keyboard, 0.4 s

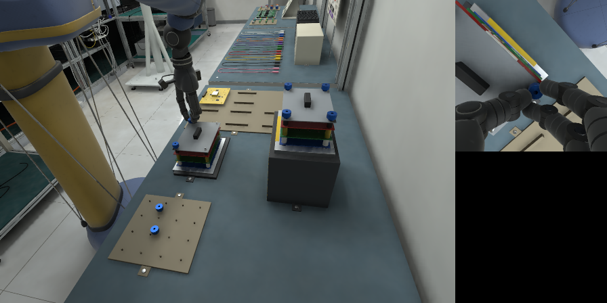R -151 432 745, 0 100 1, -48 -1 88, 0, tips 0 -11 175, 15 20 178, -15 -1 173. Base. Camera 538, -4 62 78, 100 7 0

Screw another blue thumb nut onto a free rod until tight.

> a1 f1 s2 e10
